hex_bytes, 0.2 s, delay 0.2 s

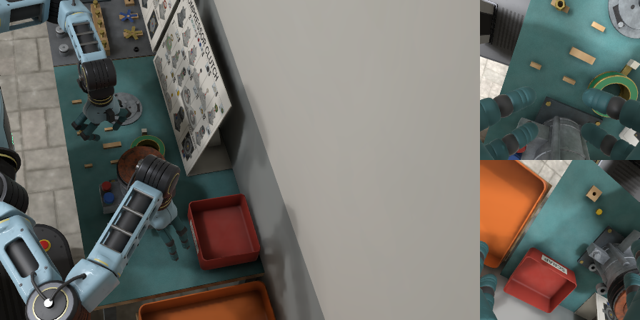R -11 1317 686, 0 100 0, -78 0 63, 112, tips 19 -74 126, 19 74 126, -19 74 126, -19 -74 126. L -163 1420 1013, 0 100 0, 76 0 65, 37, tips 19 26 110, 19 -27 112, -19 -28 112, -19 27 112. Base. Camera 1553, 11 82 55, 99 -13 0

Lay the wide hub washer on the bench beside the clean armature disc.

80080080080080080000080080080080080080080080080080080080072581A6FE7FF7FFB38C2E7FF7F07F38007D88048007E4803800826804800800800
